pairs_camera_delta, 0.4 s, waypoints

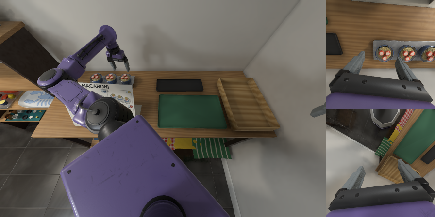R 420 41 249, 0 50 87, -66 -65 37, 94. L -285 -275 741, -1 49 87, -98 -16 8, 87. Base. Head 49 60. Camera 1514, 0 -50 -87

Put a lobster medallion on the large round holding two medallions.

R: position x=+0 y=+0 z=+0 rotation rx=+0.1 ry=+0.0 rz=+0.0 | L: position x=+8 y=+19 z=-23 rotation rx=-0.5 ry=+0.4 rz=-0.2 grip=+6 | base forward=+0 left=+0 turn_left=+0.0 | head pan=-0.2 tilt=+0.0
